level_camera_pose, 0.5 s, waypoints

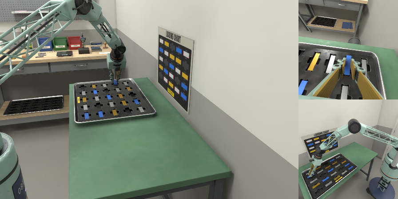R -251 593 1782, -16 82 55, 96 0 28, 21. Base. Camera 651, 0 39 92, 100 0 0
R437648696484582555596500528021 B500500500

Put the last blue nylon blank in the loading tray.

R437651696484582555596500528010
